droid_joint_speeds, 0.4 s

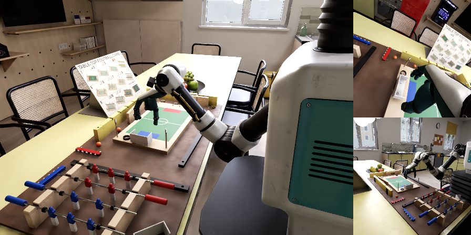R joints 32 14 110 17 -99 15, 551 -276 882, -1 14 -99, 100 -10 -2, 73, tips 15 4 125, 24 92 126, 6 91 126, -10 40 66, -22 39 59. Torso joints 266. Base. Camera 76 376 1286, 42 -79 -45, -88 -47 0

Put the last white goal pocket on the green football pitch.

[0.05, -0.11, 0.09, -0.32, -0.20, 0.08, 0.59, 0.001, 0.036, -0.001, 0.000, -0.041, -0.001, 0.000, -0.041, 0.000, 0.000, 0.000, 0.000, 0.000, 0.000, 0.000, 0.000, 0.000, 0.000, 0.000]
